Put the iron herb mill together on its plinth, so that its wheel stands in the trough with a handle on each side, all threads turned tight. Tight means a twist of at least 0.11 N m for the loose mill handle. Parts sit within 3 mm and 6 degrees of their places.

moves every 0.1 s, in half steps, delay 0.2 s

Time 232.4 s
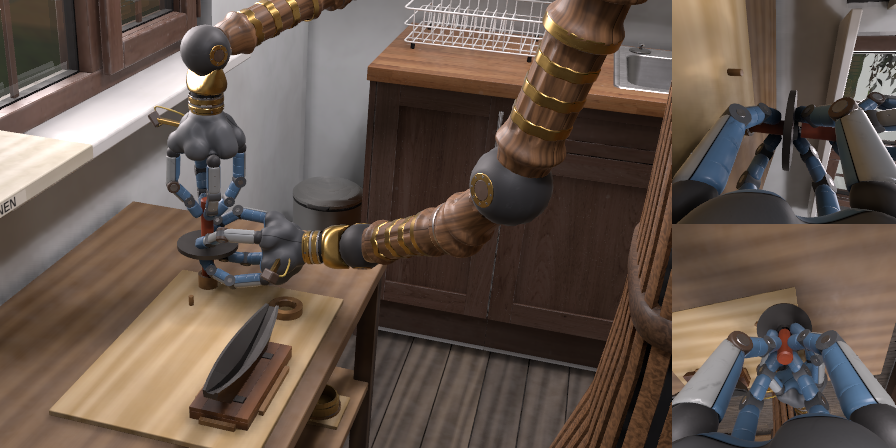C526 R452667604500600500597500526016t500481678i521500678m500517679r485500678e533562660 L453688605403516520475431433033t500532676i522503677m498479676r469501676e566616519

R502498499500598500500i481501489r518500489e509520488 Lt501495498
R501498497500598500500 Lm511519489r509493495
R501498497500596500500
R501498497502596499500 Lt501495498
R501498497502598499500e510522486 Lt501495498
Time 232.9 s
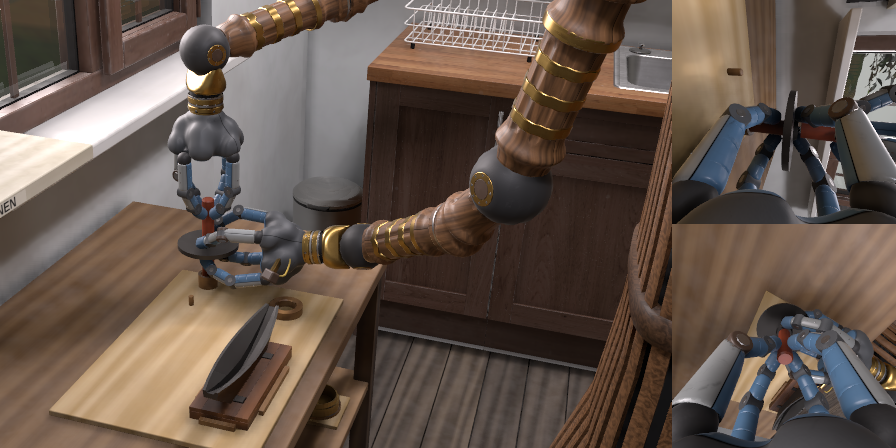C526 R452667604500600500573500432015t500481678i521500678m500516679r485500678e538570658 L453688605403516520475431433033t500532676i522503677m498479676r469500676e566615519

R503498497501600502500 Lt501495498
R504498499500602500500 Lt501495498i479488487
R504498499500602500500e509522482 Lt501495498
R503498497502600499500m501479487r517500490 Lt501495498
R501498497500600500500 Lt501495498
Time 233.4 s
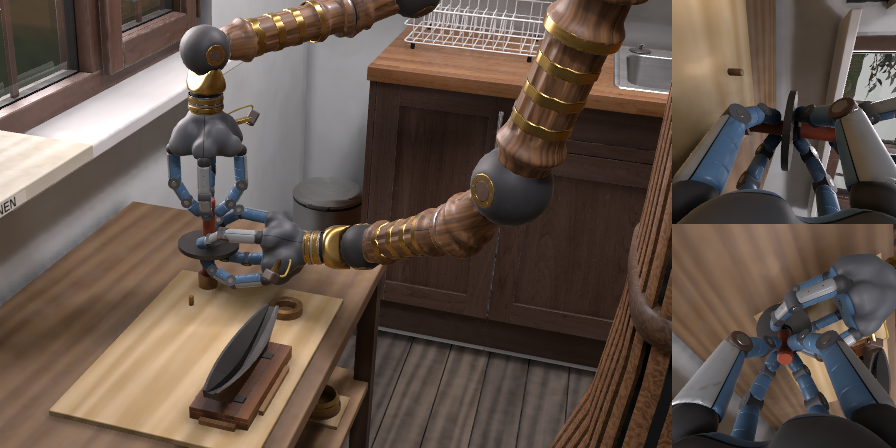C526 R452667605500600500486500401015t500481678i521500678m500517679r485500678e542577654 L453688605403516520475431433033t500532676i522503677m498479676r469501676e566616519

R502498495500602500500 Lt501495498r509492496
R502498495500602500500 Lt501495497
R503498497500600500500e508520476 Lt501495498
R502498495500600500500 Lt501495498
R502498495500600500500 Lt501496498
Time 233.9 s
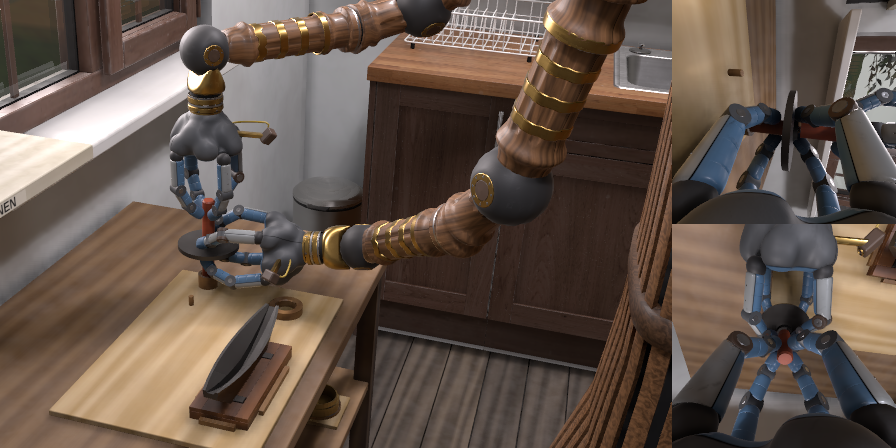C526 R452668605500600500415500447015t500481678i521500678m500516678r485500678e545584650 L453688604403516520475431432033t500532676i522503677m497479676r469501676e566615519

R502498495500600500500e506520475 Lt501495498
R502498495500600500500 Lt501495498
R502498493500600500500 Lt501495498
R502498493500602500500e505514473 Lt501495498m511518490
R502498495500602500500i482500490r516499491 Lt501495498
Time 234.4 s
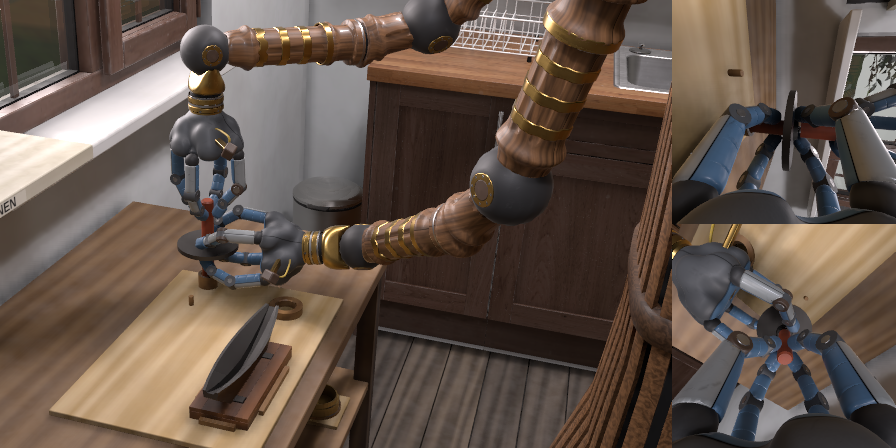C526 R452668605500600500408500539015t500482678i521500678m500517678r485500678e549590644 L453688604403516520475431432033t500532676i522503677m497479676r469501676e566615519

R501498496500600500500 Lt501495498
R501498496500600500500 Lt501495498
R501498496501600502500e504512475 Lt501495498
R500498494501600502500 Lt501495498
R501498496500600500500 Lt501495498
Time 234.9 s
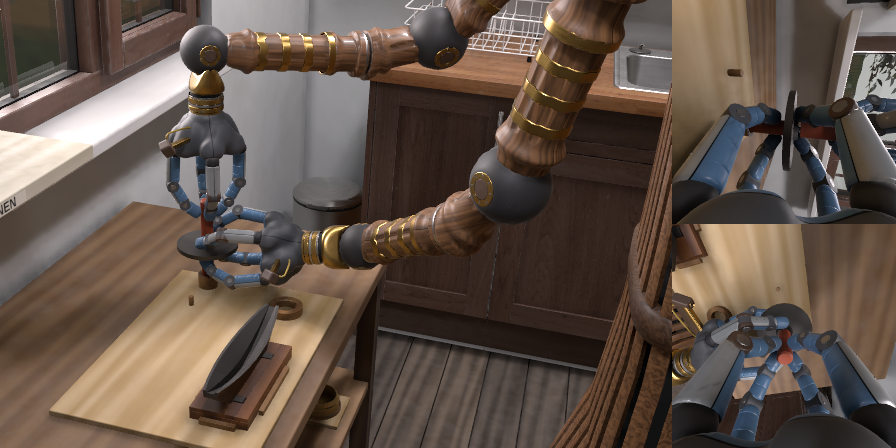C526 R452668605500600499481501598015t500481678i521500678m500516678r485500678e552595636 L453688604403516520475431432033t500532676i522503677m497479676r469501676e566615519

R501498496500600500500 Lt501495497r509492496
R501498496502588499500t500510495i488500494m501486492r510500494e500504481 Lt501495497
R499498496503554501500t500502499i497500499m500496499r503500499 Lt501495498
R499498498501520502500t500499500i501500500m500501500r499500500 Lt501495498
R501498497500500500500t500498500i501500500m500501500r499500500 Lt501495498
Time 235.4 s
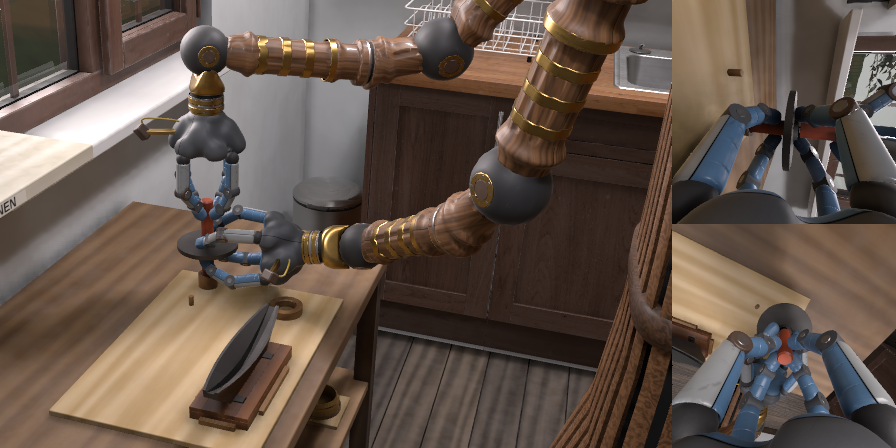C526 R452668604500600500565500576016t500481679i521500678m500517679r484500678e554598629 L453688604403517520474431432033t500532676i522503677m497479676r469501676e566615519

R501498497500482500500t500498499i502500499m500502499r498500499 Lt501495498
R499498498500444500500t500498499i502500499m500502499r498500499 Lt501495498
R500498500500412500500t500495500i506500500m500507499r492500500 Lt501495498
R502498499500400500500m501508500e488484527 Lt501495498
R502498499498400501500i503500501m501507500 Lt501495498
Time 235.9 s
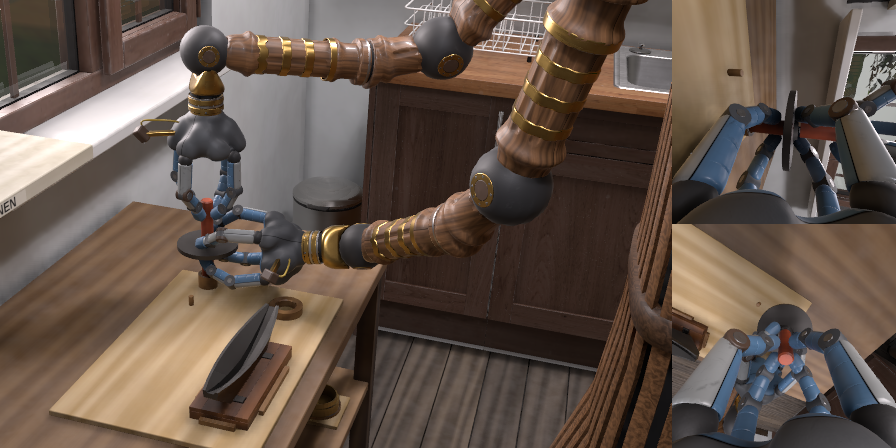C526 R452668604500600500533500594025t500477678i525500678m499522679r481500678e553597631 L453688604403516520475431432033t500532676i522503677m497479676r469501676e566615519

R502500499498400501500i499500501m501502501r497500501 Lt501495498
R502500499500400500500e486480526 Lt501495498
R500498500500400500500m500499500r499500500 Lt501495498
R500498500499398498500 Lt501496498
R502498499499398498500 Lt501496498
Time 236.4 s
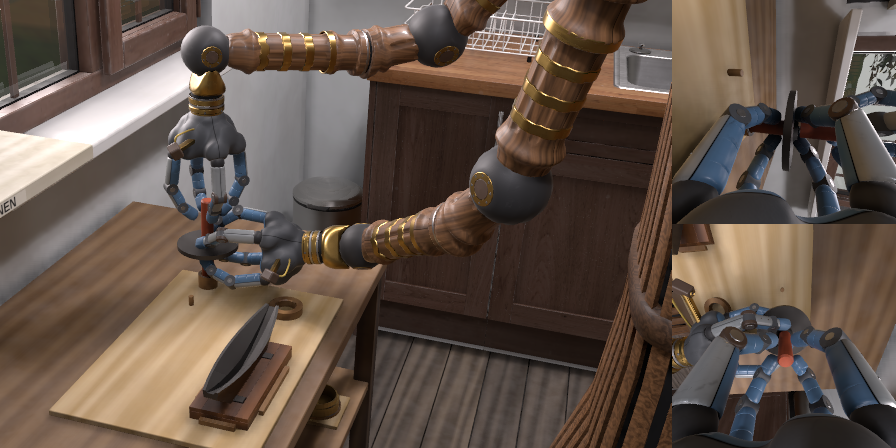C526 R452668604500600500441500581033t500474678i526500679m500527679r474500679e551593639 L453688604403516520475431433033t500532676i522503677m497479676r469501676e566615519

R502498499500400500500e484478527 Lt501495498
R500498500500400500500 Lt501495498
R502498499500400500500 Lt501495498
R502498499497400499500e483474523 Lt501495498
R501498497499400498500 Lt501495498
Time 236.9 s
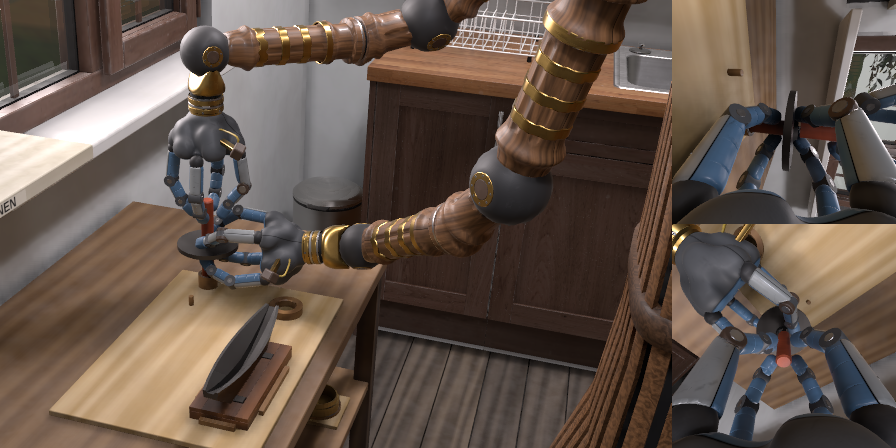C526 R452668604500600501400500507032t500474678i526500679m500526679r474500679e548589644 L453688605403516520475431433033t500532676i522503677m497479676r469501676e566615519

R500498500500400500500 Lt501496498
R502498499500398500500e482472521 Lt501495498
R502498499500398500500 Lt501495498
R501496497500400500500 Lt501495498
R501498497499400498500e479470514 Lt501495498
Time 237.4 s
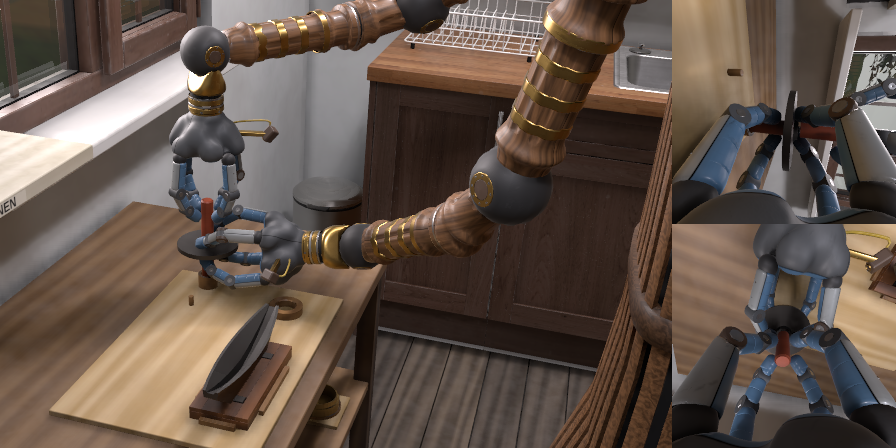C526 R452668604500600501446500416032t500474678i526500679m500526679r474500679e544581652 L453688605403516520475431433033t500532676i522503677m497479676r469501676e566615519

R502498499499400498500 Lt501495498
R500498500500400500500 Lt501495498
R502498499500400500500e481470511 Lt501495498
R502498499500400500500 Lt501495498
R500498500498400501500 Lt501495498
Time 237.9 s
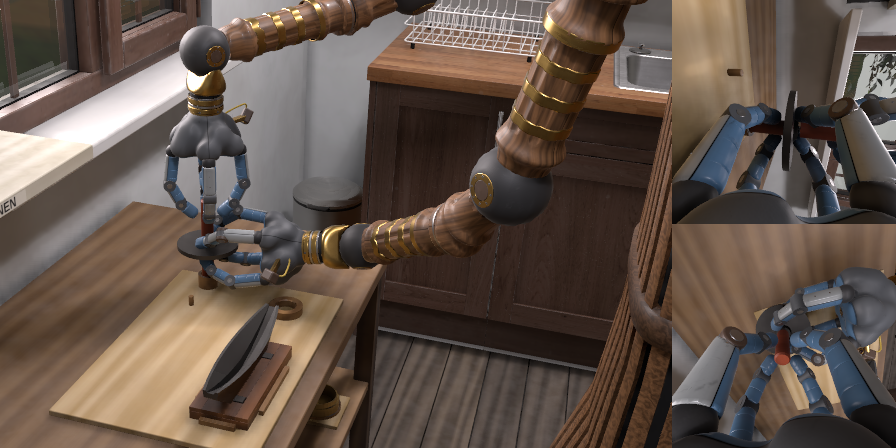C526 R452668604500600501538501407033t500474678i526500679m500527679r474500679e539573656 L453688605403516520475431433033t500532676i522503677m497479676r469501676e566616519

R501498497498402501500 Lt501495498
R501498497500404500500e480470505 Lt501495498
R501498497500404500500 Lt501495498
R502498499500404500500t500504500i495500500m500495500r504500500 Lt501495498
R502498499500404500500 Lt501495498
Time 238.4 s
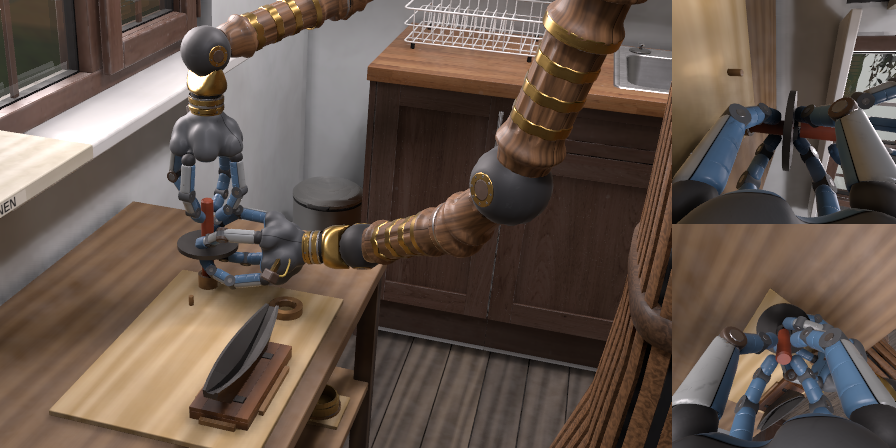C526 R452668604500600500597500476033t500474678i526500679m500527679r474500679e535566659 L453688605403516520475431433033t500532676i522503677m497479676r469501676e566615519

R502498499500410500500t500504500i494500500m500495500r505500500 Lt501495498
R501498497500444500500t500504501i494500500m500495500r505500500e489482498 Lt501495498
Rt500504500i494500499m500495500r505500500 Lt501495498
Rt500505500i499500499m500495500r505500500 Lt501495498
Rt500500499m500494500r505500500 Lt501495498
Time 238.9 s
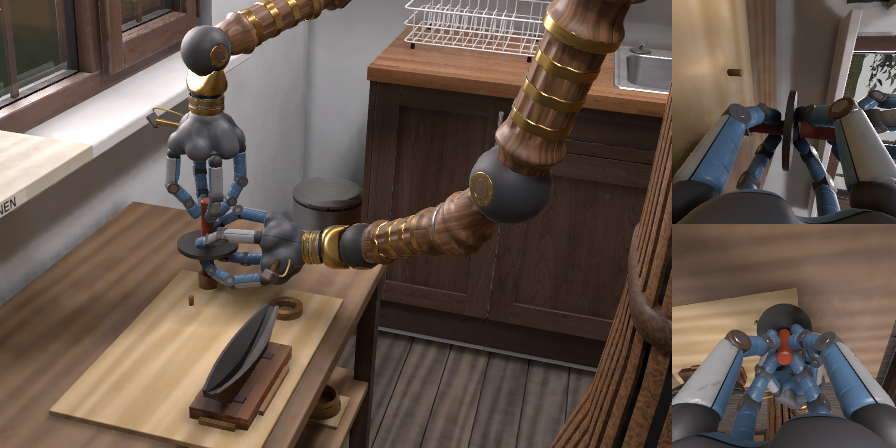C526 R452667604500600500593500537020t500480679i520500680m500520679r480500679e533561660 L453688604403516520475431433033t500532676i522503677m497479676r469501676e566615519

Rt500501499i497499498m500498499r501500499 Lt501495498
Rt500507497i488499495m500491495r507500496 Lt501495498
R500500500500506500500t500512494i482500491m500486491r512500492 Lt501495498
R500498500500540500500i482500491m500485491r514500492 Lt501495498
R501498497500578500500 Lt501495498
R503498497500594500500i482500491m500484491 Lt501495498r508492497
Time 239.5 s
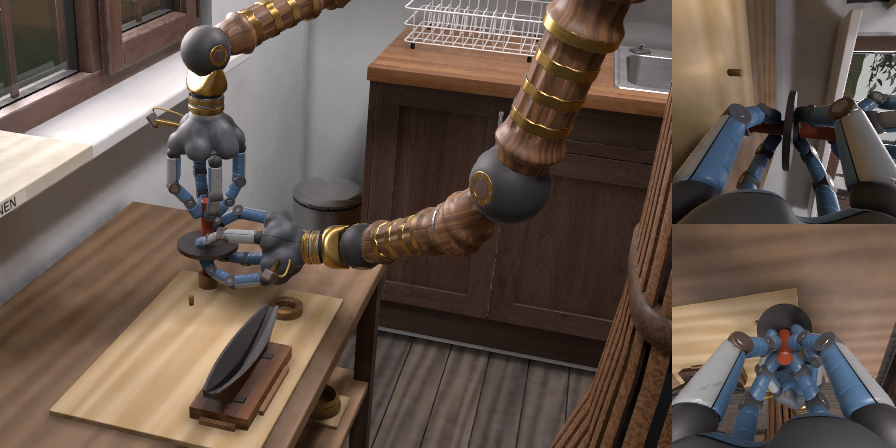C526 R452668604500600500594500535017t500481679i520500679m500518679r483500678e533562660 L453688604403516520475431432033t500532676i522503677m497479676r469501676e566615519

R504498499500596500500t500512493i480500489m500482489r516500491e507520491 Lt501495498
R502498499500598500500t500514492i477500487m500479487r518500489 Lt501495498
R501498497500598500500r519500489 Lt501495497
R501498497500596500500 Lt501495498m511519489r508492496
R503498497502598499500e507522485 Lt501496498
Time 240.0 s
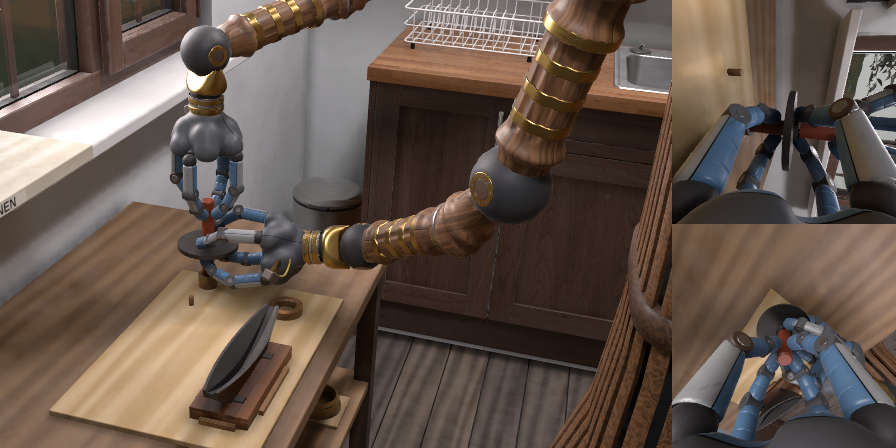C526 R452668604500600500588500453016t500482679i519500679m500517679r484500678e537568659 L453688605403516520475431433033t500532676i522503677m497479676r469500676e566615519

R503498497502600499500 Lt501496498
R503498497500600500500 Lt501496498
R503498497500600500500 Lt501495498
R501498497500602500500e510522482 Lt501496498
R501498497500602500500 Lt501496498
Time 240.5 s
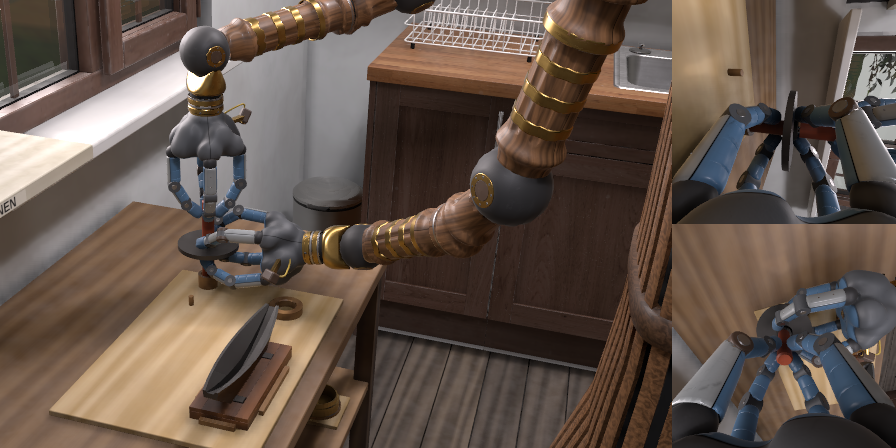C526 R452668604500600500513500401016t500482679i519500679m500517679r484500678e541575655 L453688604403516520475431432033t500532676i522503677m497479676r469501676e566616519

R503498497500600500500 Lt501496498
R503498497500600500500e509522478 Lt501496498
R502498495500600500500t500514492m502479487 Lt501496498
R503498497500600500500 Lt501496498
R503496497500602500500 Lt501496498
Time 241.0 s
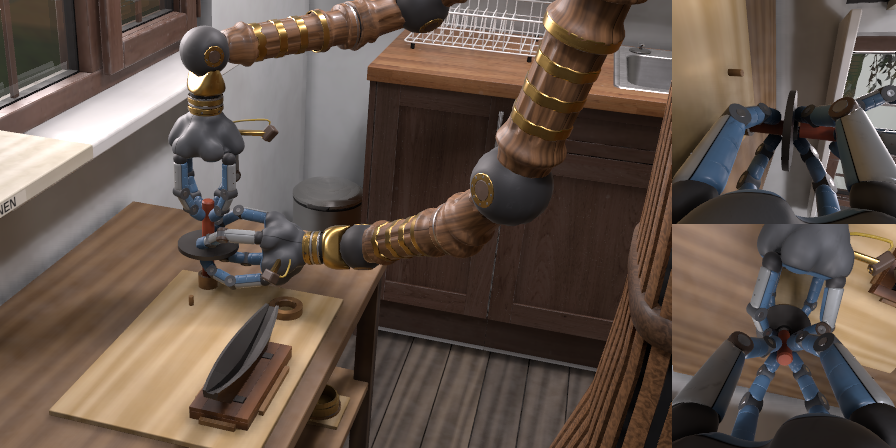C526 R452668605500600500420500440016t500482679i519501679m500517679r484500678e545584649 L453688604403516520475431432033t500532676i522503677m497479676r469501676e566615519

R503498497500602500500e507518476 Lt501496498
R501498496500600500500 Lt501496498
R501498496500600500500 Lt501496498
R502498495500600500500 Lt501496498
R502496495502600499500e506514475 Lt501496498
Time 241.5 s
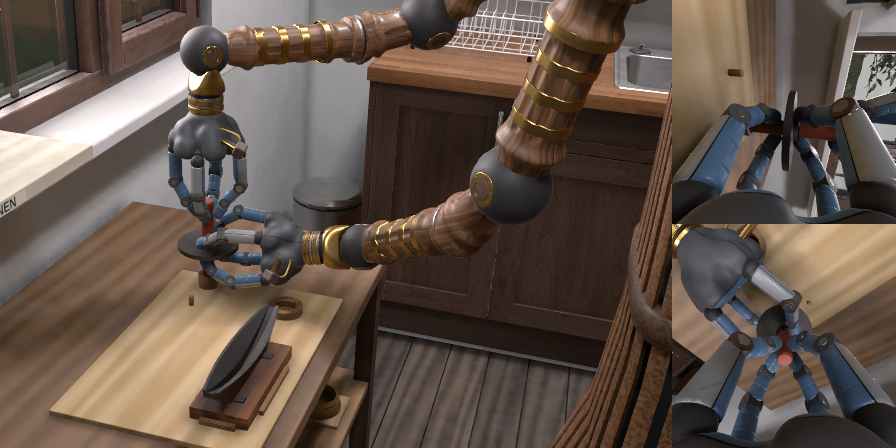C526 R452668605500600499403500523016t500482679i519500679m500517679r484500678e548589644 L453688604403516520475431432033t500532676i522503677m497479676r469501676e566615519

R502496495502600499500 Lt501496498
R501498496501602502500 Lt501496498
R501498496501602502500e506512475 Lt501496498
R501496496500600500500 Lt501496498
R501498496500600500500 Lt501496498
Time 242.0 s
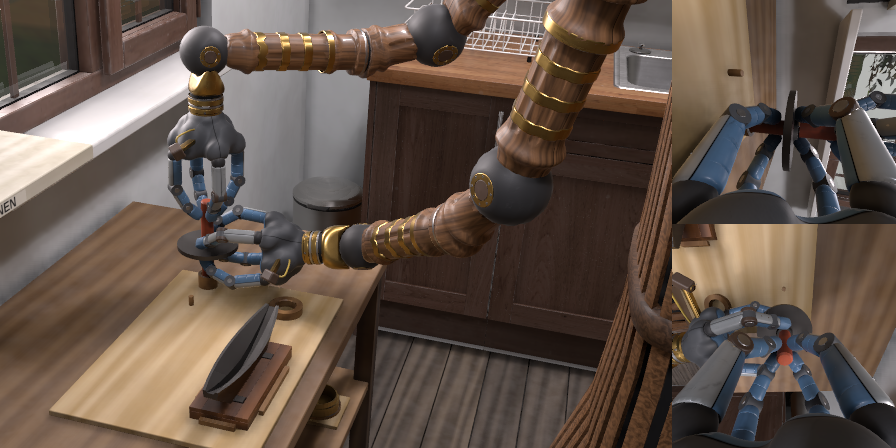C526 R452668605500600499473501596016t500482678i519501679m500517679r484500678e552595636 L453688604403516520475431432034t500532676i522503677m497479676r469501676e566615519

R501498497502600499500r518499489 Lt501496498
R501496497502598499500t500512493i481499489m502482489r515499491e501506478 Lt501496498
R501496496501568502500t500505497i492500496m501492496r507500496 Lt501496498
R501498497501530502500t500499500i500501500m500501500r499500500 Lt501496499
R501498497t500499500i501500500 Lt501496499
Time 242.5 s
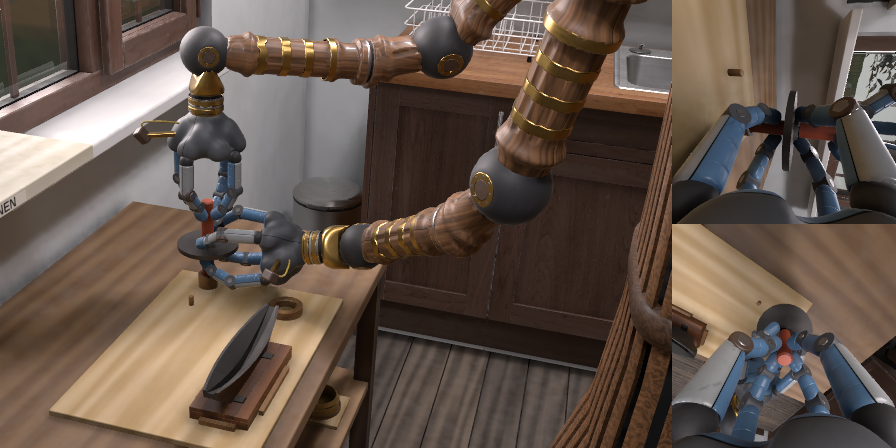C526 R452668604500600500556500583016t500482679i519500679m500517679r484500678e553598630 L453688604403516520474431432034t500532675i522503677m497479676r469501676e566615519

R501498497500494500500t500498500i501500500m500501500r498500500 Lt501496498
R501498497500460500500i502500499m500502499r498500499 Lt501496498
R500498500500422500500t500496500i504500499m500504499r495500500 Lt501496498
R500498500500402500500t500495500i506499499m500507499r493500500e486482526 Lt501496498
R502498499500398500500i504499500m500507500r494500501 Lt501496498r509492496
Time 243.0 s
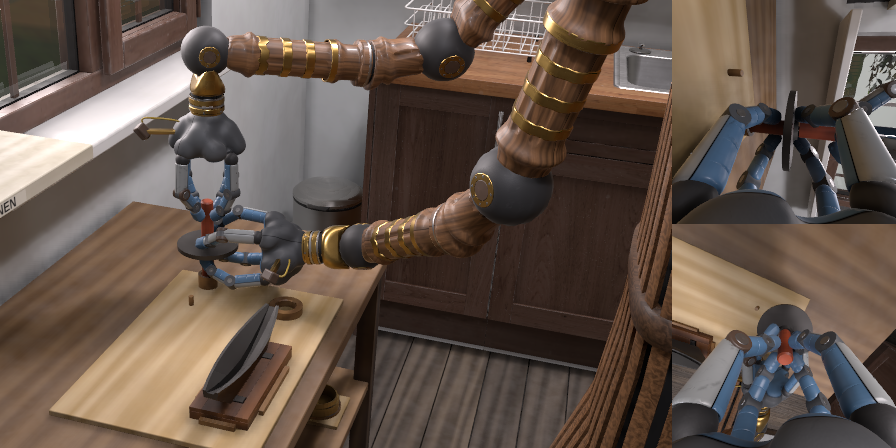C526 R452668604500600500549500587022t500479679i522501679m500521679r481500678e554597631 L453688604403516520475431432033t500532676i522503677m497479676r469501676e566615519

R502498499500398500500m500504500 Lt501496498
R502500499500400500500t500499500m500501501e486482526 Lt501496498
R500498500500400500500m500499500 Lt501496499
R502498499499398498500r499500500 Lt501496499
R502498499499398498500e483478525 Lt501496499
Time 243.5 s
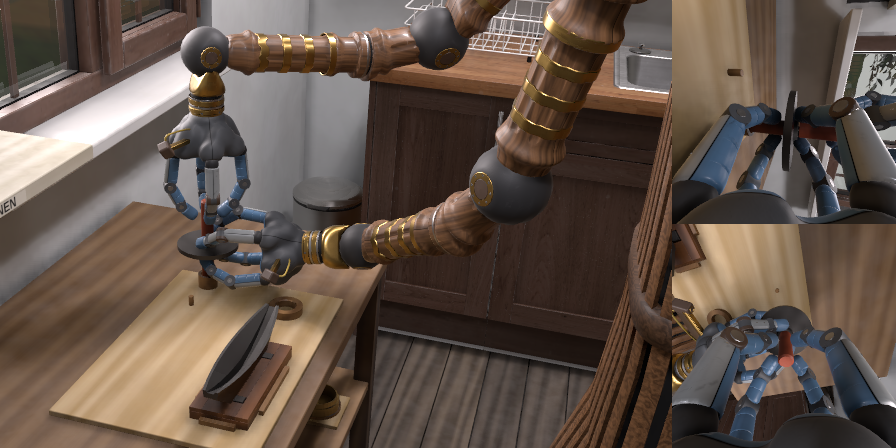C526 R452668604499600500456499590033t500474679i527500679m500527679r475500679e551593638 L453688604403516520475431433033t500532676i522503677m497479676r469501676e566615519

R502498499500400500500 Lt501496498
R500498500500400500500 Lt501496498
R501498497499400498500e481474524 Lt501496498
R500498500499400498500 Lt501496498
R502498499498398501500 Lt501496498
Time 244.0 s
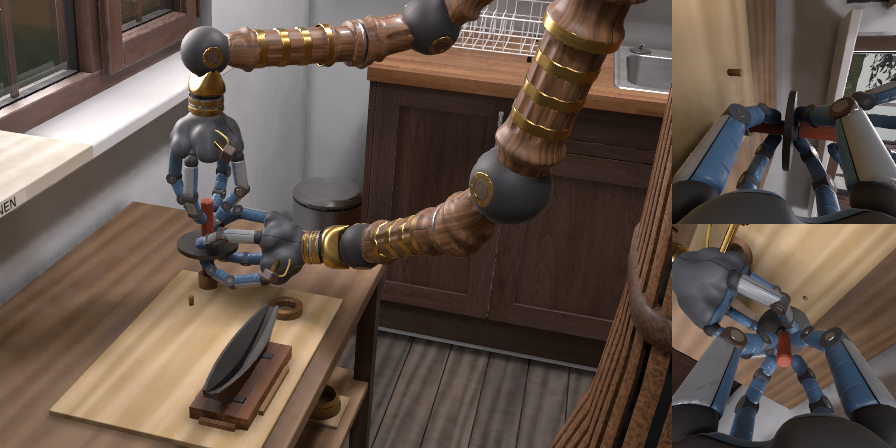C526 R452668604500600500401500514033t500474679i527500679m500527679r474500679e548588645 L453688605403516520475431433033t500532676i522503677m497479676r469501676e566615519

R501498497498398501500e482472521 Lt501496498
R502498499500400500500 Lt501496498
R502498499500400500500 Lt501496498
R501498497499400498500e478470516 Lt501496498
R500498500500400500500t500505500i495500500m500495500r504500500 Lt501496499
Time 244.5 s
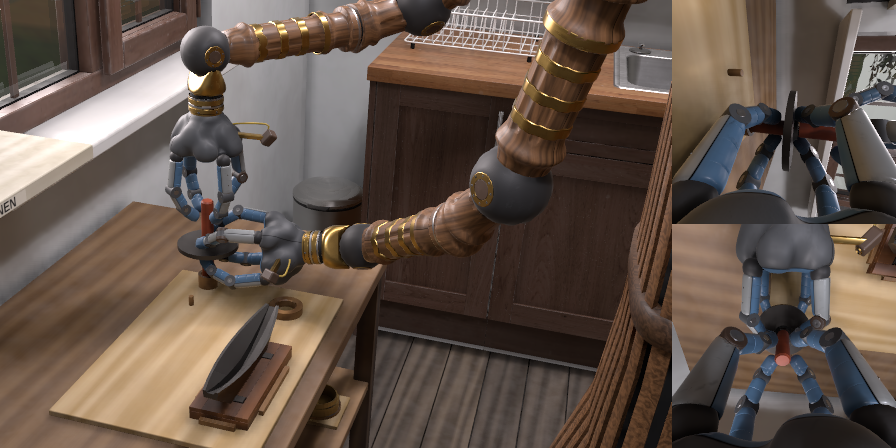C526 R452668604500600500425500433033t500474679i527500679m500527679r474500679e545583650 L453688605403516520475431433033t500532676i522503677m497479676r469501676e566615519

R500498500500398500500 Lt501496499
R502498499500408500500t500505500i494500500m500495500r504500500 Lt501496498
R502498499500446500500t500505500i494500500m500495500r505500500e487480505 Lt501496498
Rt500499500i494500500m500495500r505500500 Lt501496498
Rt500499500i494500500m500495500r505500500 Lt501496498
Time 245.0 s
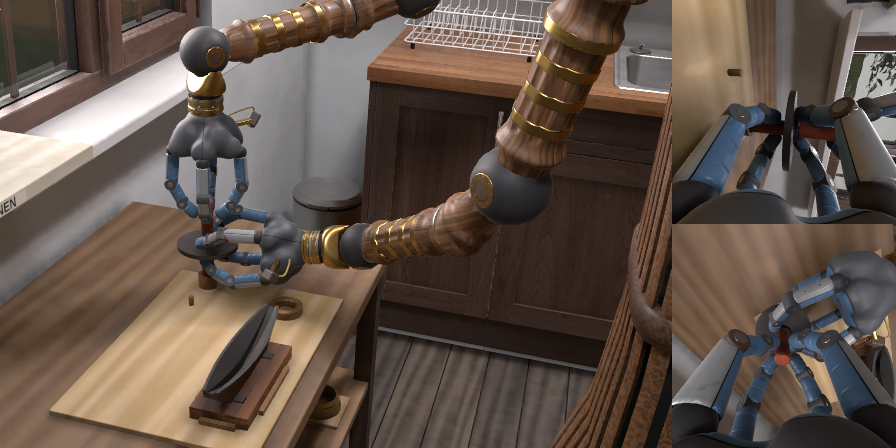C526 R452668604500600500515500401023t500479679i522500679m500522679r478500679e540575656 L453688604403516520475431433033t500532676i522503677m497479676r469501676e566615519

Rm500494500r501500500 Lt501496498
Rt500502499i497500498m500498499r502500499 Lt501496498
Rt500508496i489501493m500491494r510500494 Lt501496499
R502500499500510500500t500512494i483501490m500486491r516500491 Lt501496499
R501498497500546500500t500510495i484501491 Lt501496498
R501498497500582500500i484501491m500486492r515500492 Lt501496498r509493496
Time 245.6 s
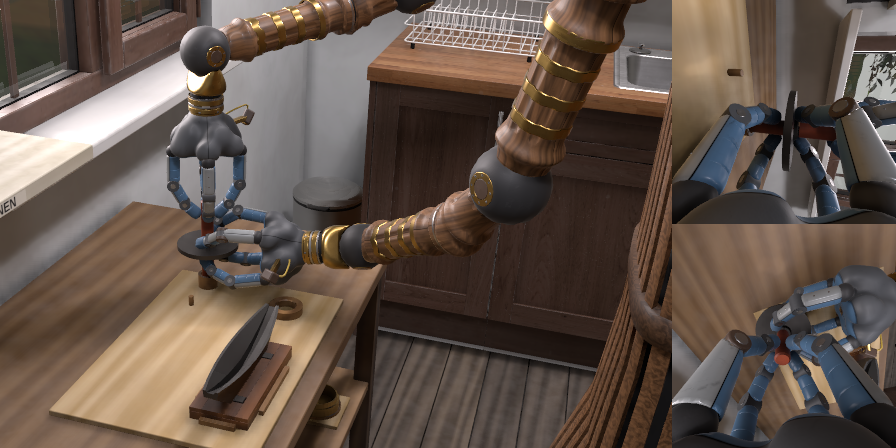C526 R452668604500600500517500401018t500479679i518499680m500517679r480500679e540575656 L453688605403516520475431433033t500532676i522503677m497479676r469501676e566615519

R501498497500598500500t500511495i482501490m500484491r517500491e510522482 Lt501496498
R501498497500602500500t500513493i479501488m500481489r520500489 Lt501496498
R502498499500602500500i479501487m500481488r521500488 Lt501496498
R504498499502600499500 Lt501496498
R503498497502598499500m500480488e507520478 Lt501496499
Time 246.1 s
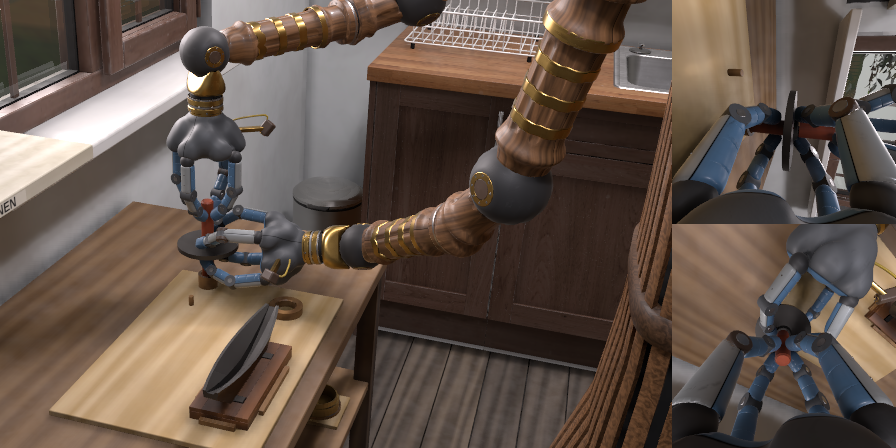C526 R452668604500600500440500420016t500481678i517500679m500517678r481500679e544582651 L453688605403516520475431433033t500532676i522503677m497479676r469501676e566615519

R501498497500598500500 Lt501496499
R501496497500596500500 Lt501496499
R504496499500592500500e509516478 Lt501496498
R503498497500590500500 Lt501496498
R501498497502588499500 Lt501496498
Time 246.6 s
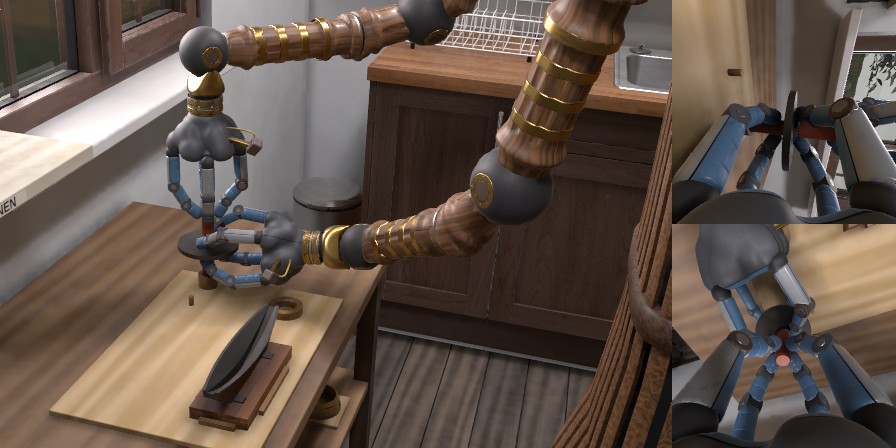C526 R452668604501600499400500492016t500481678i517500679m500517678r481500678e547587646 L453688604403516520475431433033t500532676i522503677m497479676r469501676e566616519

R503496497502586499500i479501488m499481489 Lt501496498
R503496497501584502500e507512483 Lt501496498
R503498497501580502500i479504487m496481488r520495488 Lt501496498
R502498499500578500500i479506487m494481488r520493488 Lt501496499
R501496497500578500500i480508488m492481489r520490489 Lt501496499
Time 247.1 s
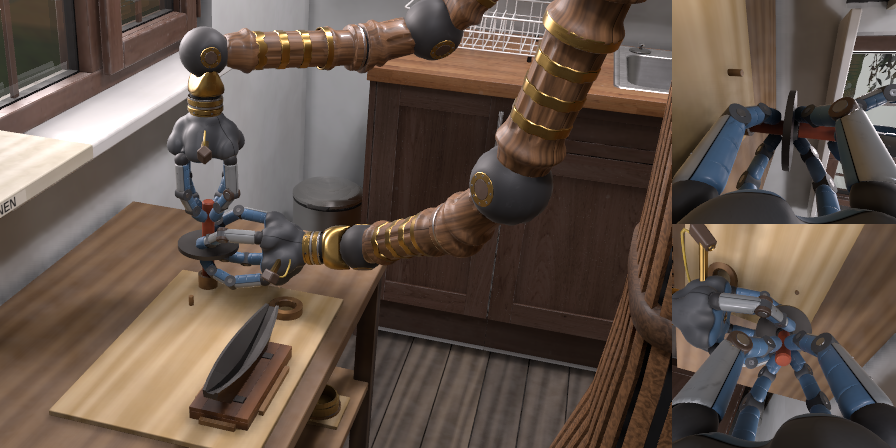C526 R452668604500600500433500574015t500482678i517497679m504517678r482505678e551593639 L453688604403516520475431433033t500532676i522503677m497479676r469501676e566615519

R501496497500574500500 Lt501496498
R503496497500548500500i481512488m489481489r519487488 Lt501496498
R503496497503518501500i481513488m488482489r519485488 Lt501496498
Ri482515489m487482489r520483488 Lt501496498
R501496497500500500500 Lt501496498
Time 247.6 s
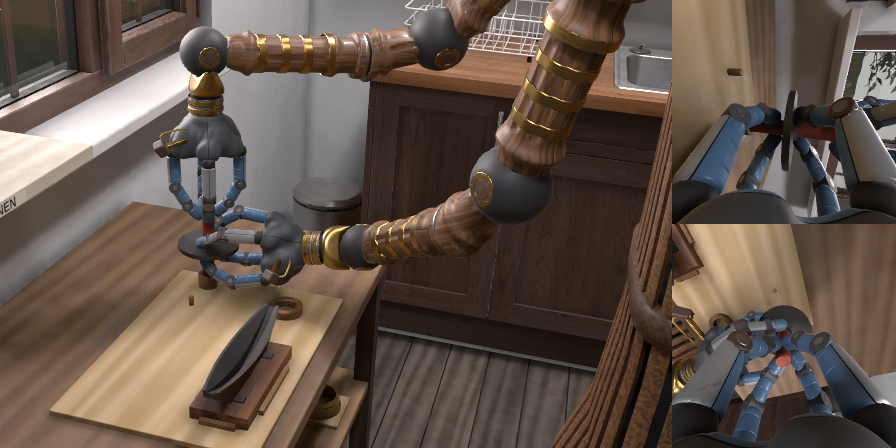C526 R452668604500600499484501599014t500482678i515494678m506516677r482508678e552595635 L453688605403516520474431433033t500532676i522503677m498479676r469501676e566615519

Rt501513493m487483490r521482488 Lt501496499
Rt501511494i485508491m489485491r518485489 Lt501495498i474488483m510524485r511493495
Rt500505497i494500497m496494497r508496496 Lt501494497i472488482m511525484r512493494
R503494497t500501499i501496500m502501500r500501500 Lt501494498i476490485m508522487r511496496
Rt500500499i501496500m502502500r499501500 L499504498t500498499i490496495m504509496r505497498
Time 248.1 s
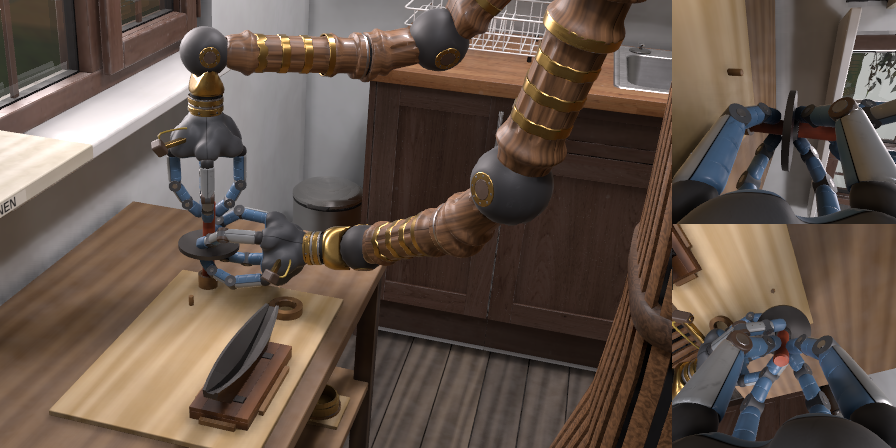C526 R452668605500600500485500599015t500481679i514503678m503515677r481506679e552595635 L454688604403516520474431433033t500532676i522503677m498479676r469501676e566615519

Rt500500499i501496500m501502500r498500500 L499502498t500501500i501500500m500499500r500499500
Rt500499499i501497499m500502499r497500499 Lt500501500r499499500
R501496497t500496500i504498499m499505500r495500500 Lt500501500i501499500m501499500
R501480497t500489500i513499499m497513500r490496500e493494509 Lr499499500
R502458499t500484501i521500499m496517501r485495501e492492513 L501500497
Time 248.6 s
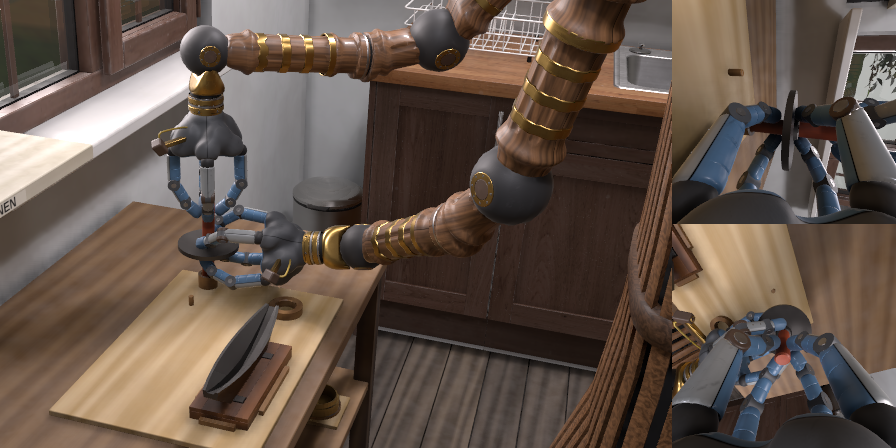C526 R452668604500600500486500599020t500479678i519500679m505518678r480507678e552595635 L453689604403516520474431433035t500533676i524505677m496478676r468502676e566615519

R506434506t500485500i521501500m496517501r485495500e495490517 L513496495501500504500
R512416515t500492500i512501501r489497500 L525492493501500510500t500504502i501495501m504497502r496498502
R527426541t500497500i504501501r494498500 L530488494503500514500t500496499i490496495m503508496r507499498
R543452570 L528486495503500514500t500488495i480497489m502518490r518499492
R554474589 L518490496501500510500t500483492i475499485m501524486r525500488
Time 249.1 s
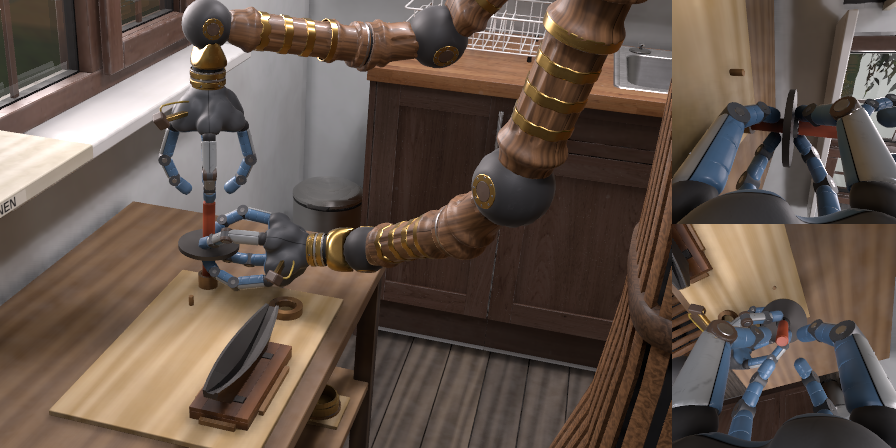C526 R453654606499600500485500599056t500461678i540500678m501537678r463502678e553594639 L456688604403514520477430432038t500535677i524503677m498477676r466501676e567616518

R551486584e546518535 L508492499t500504504i511500506m500489506r494500505
R528494545r500499500e522506522 Lt500511506i513500508m500486508r487499507
R510498511 Lt500505503i502500502m499498502r497499503
Lt500488495i485500491m500515491r517499492
R501500496 Lt500482491i477500485m500524485r526500486
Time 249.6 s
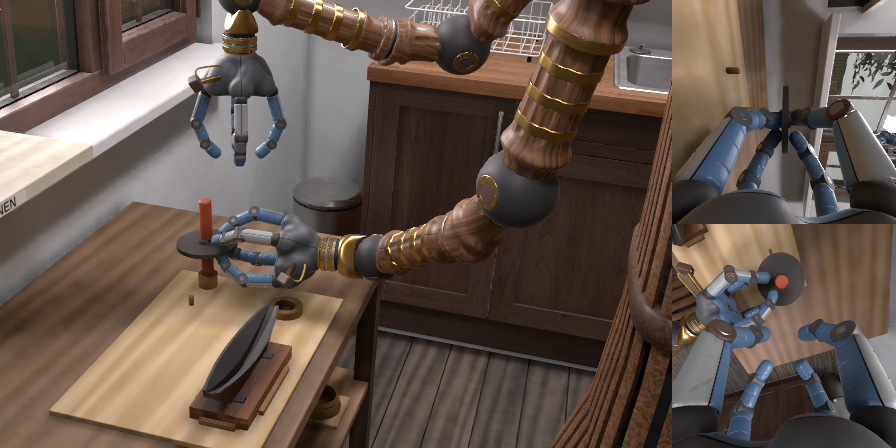C526 R464647625499600499485501599059t500460679i540500678m500539679r460501678e564599646 L459686603402506520481429432031t500531677i520500676m500480676r472501677e568616518

R501498497500500500500 Lt500501503i510501504m500490504r496500504
Lt500510505i510500506m499489506r490499506
Lt500504503i500500501m499499502r499497502
Lt500491496i487500493m499512493r514499493
L501498497t500489495i487500492r515500492
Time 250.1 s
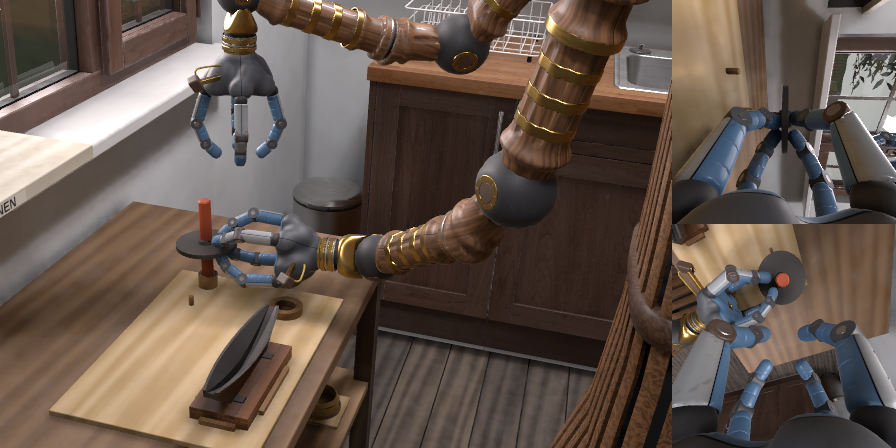C526 R464647624500600499485501599059t500460679i540500678m500539679r461500678e564599646 L459686603402506520481430432026t500527677i520500676m501481676r477501676e568616518

Lt500494498i491501496m500509496r508500496
Lt500507505i515501507m499485507r489499506
Lt500509506i518501507m498482507r487498507
Lt500508505i519502507m498481507r486498507
Lt500502501i507501502m499494502r496500502
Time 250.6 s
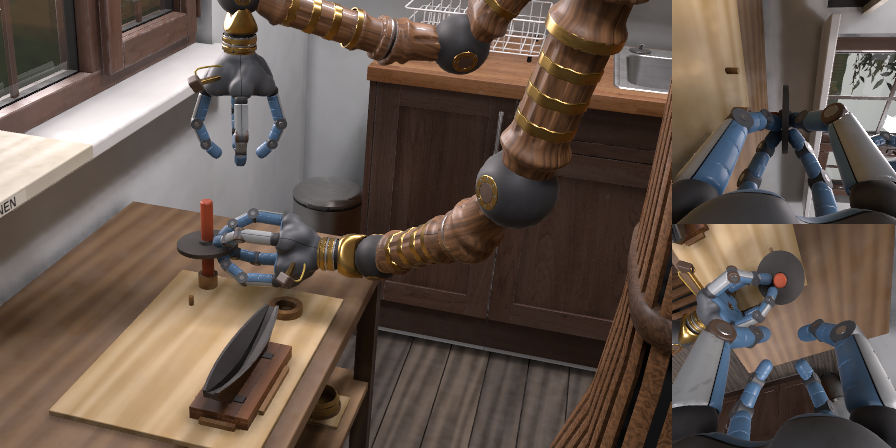C526 R464647625500600499485501599059t500460679i540500678m500539679r461500678e564599646 L459686603402506520481430432023t500524677i519499676m501481676r479501676e568616518

Lt500499499i499500499m500501499r501500499
Lt500498499m500504498r503500498
Li497500499
Lt500499500i498500500r502500500
R510496509 L501500497t500495500i495500500m500505500r505500500
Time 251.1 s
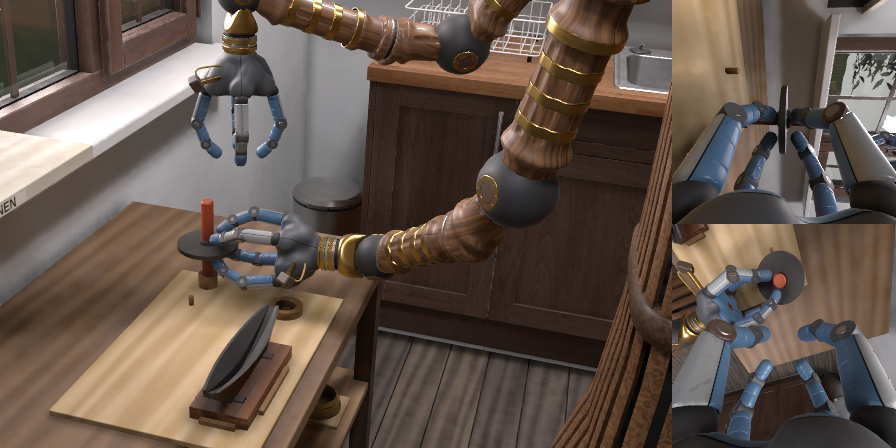C526 R464647624500600499485501599059t500460679i540500678m500539679r461500678e564599646 L459686603402506520481429432035t500527679i528500679m500472679r472500679e568616518

R520494527 L501502497500498500500i495500500
R530492551 Lt500495500i494500500r506500500
R542492570 Lt500495500i494500500m500505500r505500500
R549492578e544512523 Lt500495500i494500500m500505500r505500500
R549490578e542510523 Lt500495500i494500500r506500500
